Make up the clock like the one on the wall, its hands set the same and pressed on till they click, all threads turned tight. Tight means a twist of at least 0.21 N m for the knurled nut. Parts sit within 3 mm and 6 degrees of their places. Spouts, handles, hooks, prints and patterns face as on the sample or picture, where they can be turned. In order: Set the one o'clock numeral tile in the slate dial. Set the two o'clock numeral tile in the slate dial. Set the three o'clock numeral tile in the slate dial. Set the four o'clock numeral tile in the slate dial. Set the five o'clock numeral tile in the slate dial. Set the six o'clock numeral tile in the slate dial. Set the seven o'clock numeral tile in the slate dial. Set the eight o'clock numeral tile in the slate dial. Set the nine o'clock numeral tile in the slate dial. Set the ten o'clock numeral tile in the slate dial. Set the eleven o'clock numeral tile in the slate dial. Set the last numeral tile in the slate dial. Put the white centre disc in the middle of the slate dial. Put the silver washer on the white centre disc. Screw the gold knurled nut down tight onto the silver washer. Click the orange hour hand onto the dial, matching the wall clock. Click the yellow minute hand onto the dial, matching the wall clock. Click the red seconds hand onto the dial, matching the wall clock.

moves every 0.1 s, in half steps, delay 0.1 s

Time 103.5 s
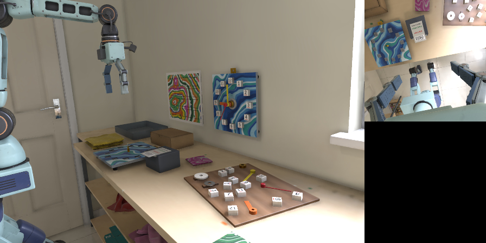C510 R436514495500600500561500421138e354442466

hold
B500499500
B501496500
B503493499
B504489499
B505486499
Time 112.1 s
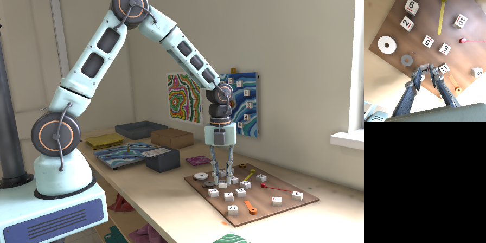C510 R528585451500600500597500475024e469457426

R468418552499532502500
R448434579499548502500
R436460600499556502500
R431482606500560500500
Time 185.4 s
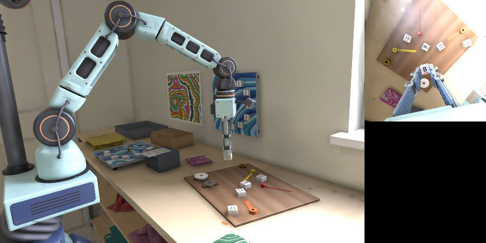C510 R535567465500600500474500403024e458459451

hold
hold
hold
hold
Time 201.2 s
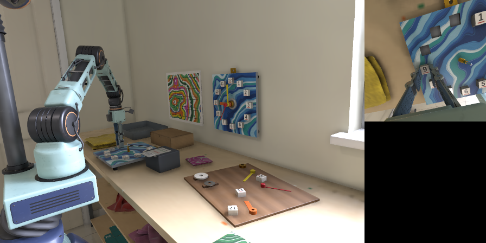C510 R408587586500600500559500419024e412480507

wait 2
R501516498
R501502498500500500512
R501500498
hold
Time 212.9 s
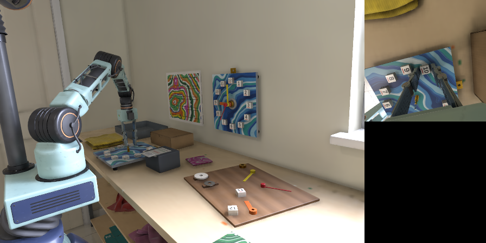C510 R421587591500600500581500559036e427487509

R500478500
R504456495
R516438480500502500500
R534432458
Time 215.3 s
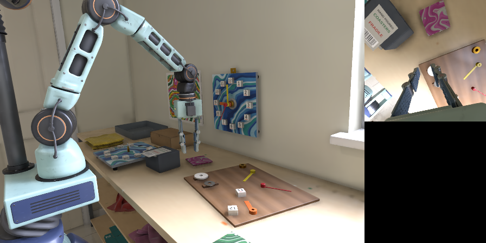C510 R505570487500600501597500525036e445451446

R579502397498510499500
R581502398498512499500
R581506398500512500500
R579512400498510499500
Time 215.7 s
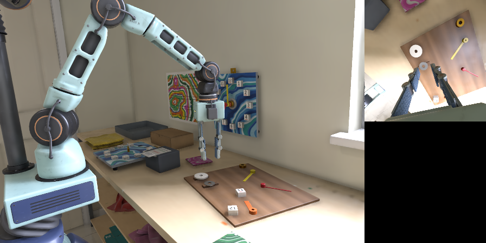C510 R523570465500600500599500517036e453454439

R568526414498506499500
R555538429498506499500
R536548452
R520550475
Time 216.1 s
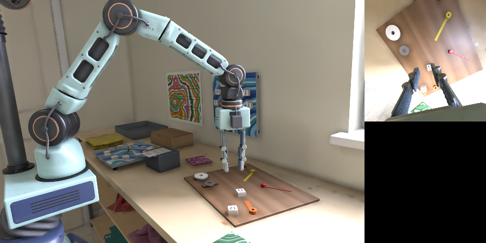C510 R538575446499600500599501511036e464462432

R510538490
R503524497
R500510500
R499504502
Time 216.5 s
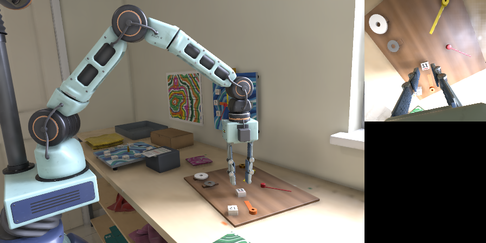C510 R541583442500600500599500511036e469466431

hold
hold
R500510500
R500522500
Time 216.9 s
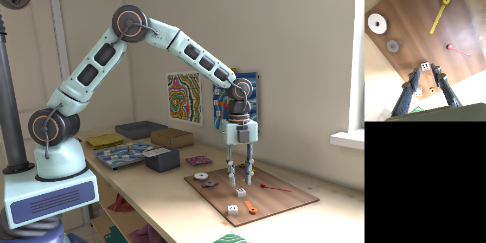C510 R541584442500600500599500511036e469466431

R500528500500502500500
R500526500
R500520500
R500514500
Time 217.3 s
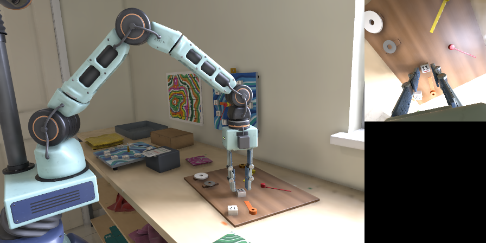C510 R541589442500600500600500510036e471468431

R500508500
R500504500500500500463
hold
hold
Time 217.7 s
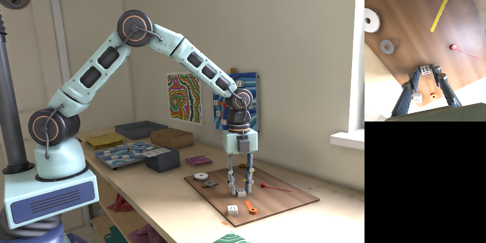C510 R541591442500600500600500510036e472469431

hold
hold
hold
hold
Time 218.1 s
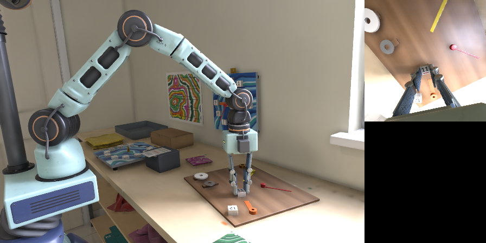C510 R541591442500600500600500510025e472469431

hold
R500496500
R500478500
R499456502
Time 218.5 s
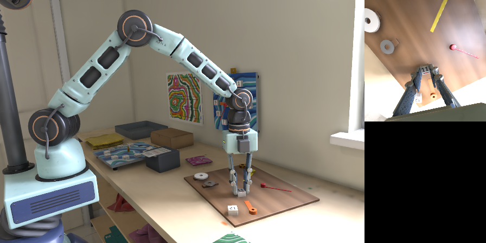C510 R541591442500600500600500510024e472469431

R495430509500502500500
R485416521500504500500
R465418552500510500500
R445434577500514500500
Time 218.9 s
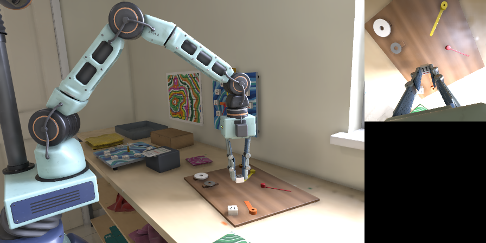C510 R540577444500600500600500508024e465463432

R433462595499518502500
R428482601500522503500
R426496607502522501500
R427498605502522501500
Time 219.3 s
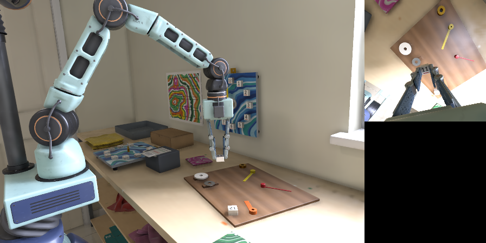C510 R526568464500600499600499495024e453454440

R426500607502522501500
R426500607502522501500
R425500604502522501500
R425500604502522501500
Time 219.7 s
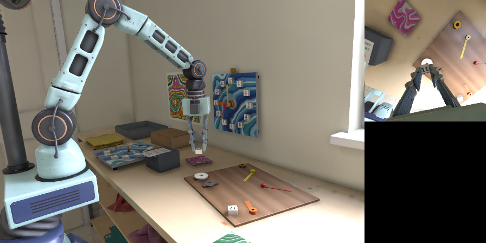C510 R509567487501600500598499478024e445451448

R426500607500522500500
R426500607500522500500
R425500604502522501500
R425500604502524501500
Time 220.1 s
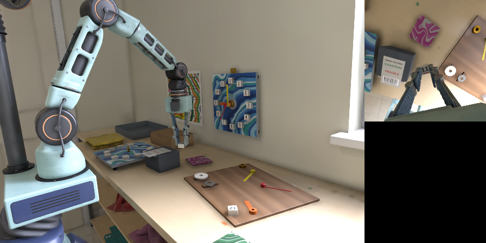C510 R492567510501600499593499462024e440451457

R426500607502524501500
R426502607502522501500
R425502604502522501500
R425500604500522500500
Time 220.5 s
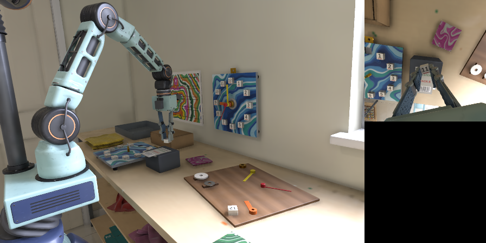C510 R476567533500600500585500447024e437454468

R426500607500522500500
R427500605503522500500
R427500603503522500500
R424502606502522501500
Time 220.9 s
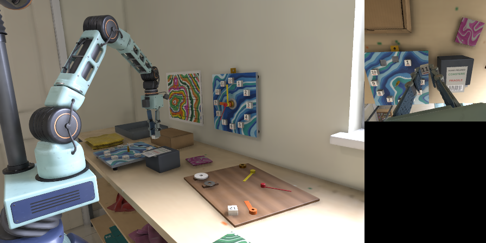C510 R460567555500600499575499433024e433460481

R428508604502522501500
R431516601503520500500
R440530586503514500500
R450542570503510500500
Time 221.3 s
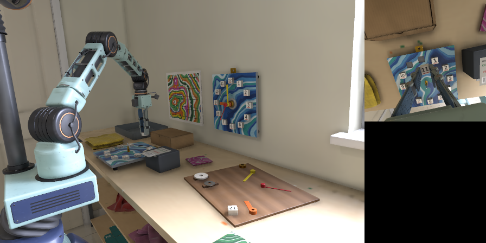C510 R443569578500600499563499422024e428471497

R469550544
R484550523503502500500
R495538509
R499524502
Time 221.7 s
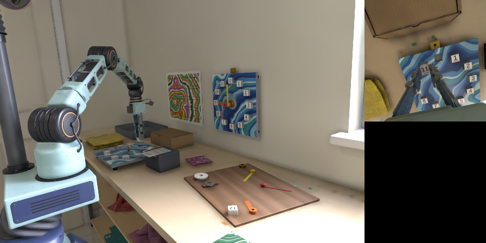C510 R435579589500600500559500419024e424481506

R500512500500500500500
hold
hold
hold
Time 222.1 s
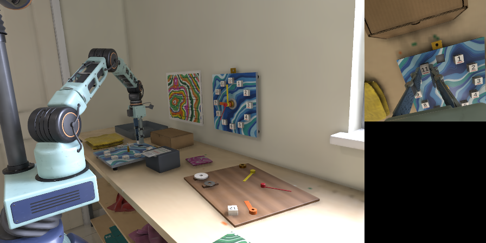C510 R435582589500600500559500419024e424483507

hold
R500506500
R498514499
R498516499
R500512500
R501508498
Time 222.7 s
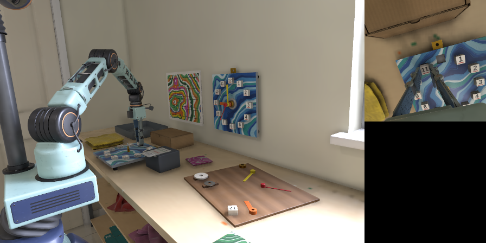C510 R435585589500600500559500419024e424483507

R501510498
R500518500
R500524500
R500528500
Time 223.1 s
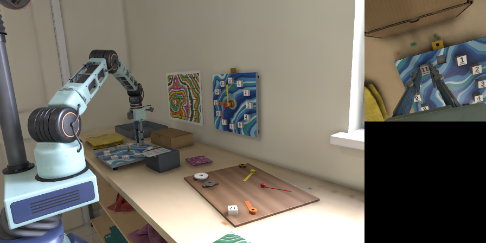C510 R435586589500600501559500419024e425484508

R500530500
R500532500
hold
hold
R500516500
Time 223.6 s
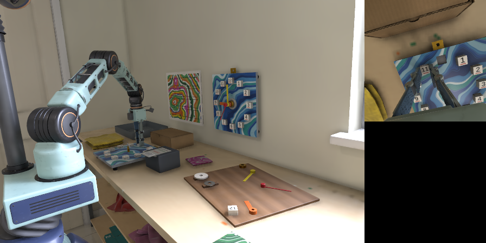C510 R435587589500600501559500419024e425485508

R500502500500500500512
R500500500
R500498500
hold
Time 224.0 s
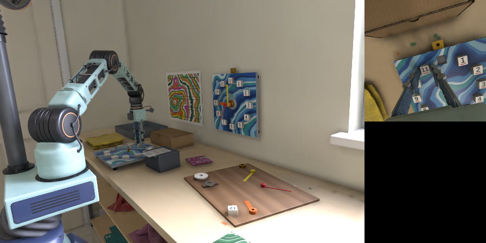C510 R435587589500600500559500419037e425484508

R500496500
R500478500e507492495
R502454494
R515434476500498500500
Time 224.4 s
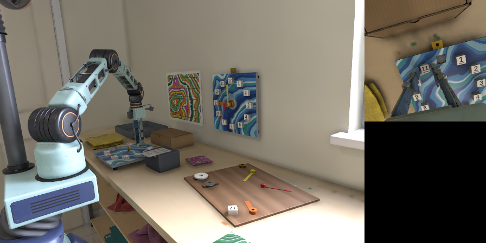C510 R435584589500600501559500419036e425483507

R528430450500494500500
R545444420499490502500
R558466395499488502500
R562484383499484502500
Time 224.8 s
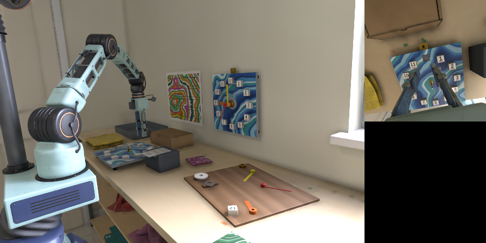C510 R443571576500600501563500422036e427471497

R562494380498482499500
R565498380498482499500
R566500381497482500500
R565500380497482500500
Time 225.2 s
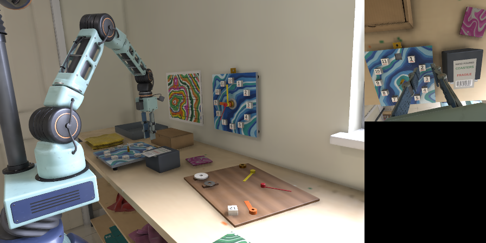C510 R457570549500600501573500431036e431457479

R562500383497482500500
R562500383497482500500
R565500383499482502500
R565500380500482500500
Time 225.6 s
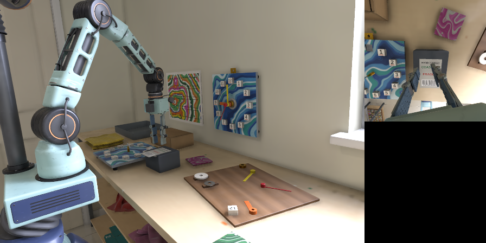C510 R471570524500600501582500442036e433450464

R563500381498482499500
R562500383497480500500
R564500384497480500500
R565500383498482499500
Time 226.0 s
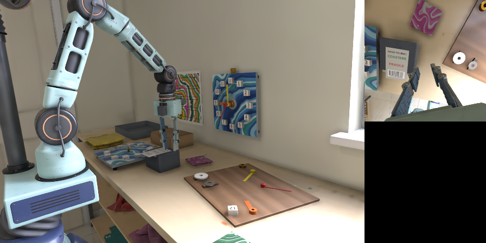C510 R485570498499600501589501454036e433447452

R564500384498482499500
R565500383498482499500
R563500381498482499500
R563500381498482499500
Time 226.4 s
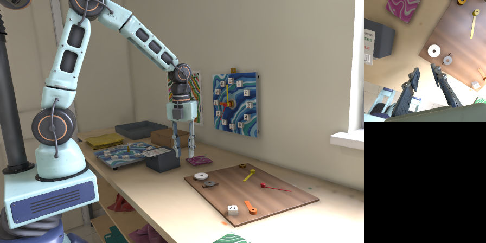C510 R499570472500600501594500467036e436446444

R564500384498482499500
R564502384497482500500
R563502381497480500500
R563506381498482499500
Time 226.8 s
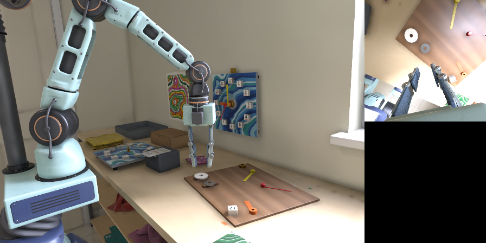C510 R513570447499600500598501480036e442448437

R561510384500484497500
R555524398498486499500
R545538416498490499500
R531548443
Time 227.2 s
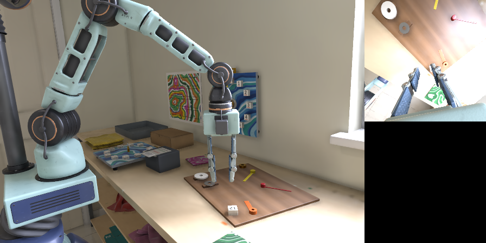C510 R526574423499600501600501491036e453454428

R518550468498498499500
R507540488
R504526498
R500510500
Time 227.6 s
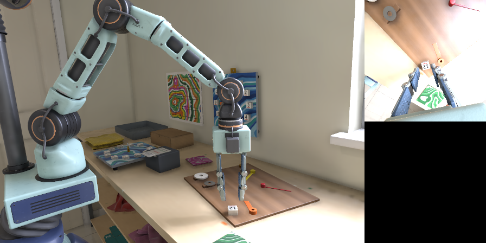C510 R530583417499600500600501493036e461460424

hold
hold
R500512500
R502524501
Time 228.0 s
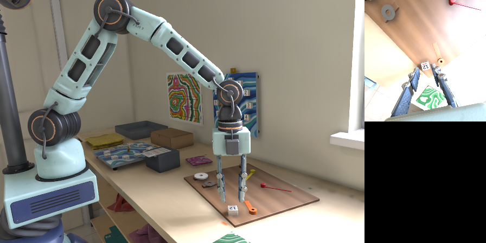C510 R530584417500600500600500493036e461460424

R502528501
R503526500
R500520500
R500514500
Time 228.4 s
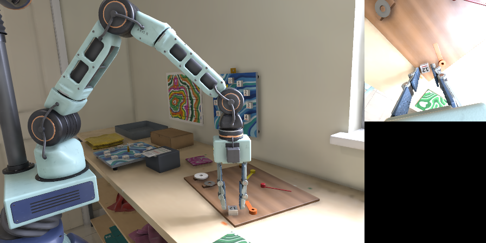C510 R530589417500600500600500493036e464463424

R500508500
R500504500501500498463
hold
hold
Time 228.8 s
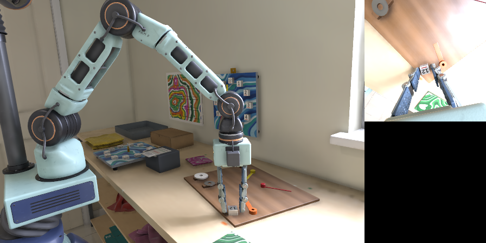C510 R530591417500600500600500493032e465463423

hold
hold
hold
R500496500
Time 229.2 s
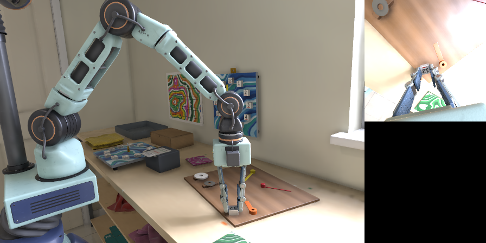C510 R530591417500600500600500493024e465463423

R500478500
R499456502
R494430511500496500500
R487414525499490502500
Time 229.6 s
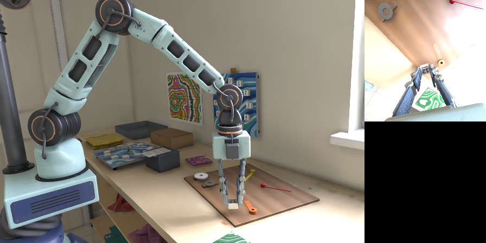C510 R530585417500600500600500493024e462461424

R472418557499478502500
R458436587500468500500
R448462605500460500500
R443482614500454503500
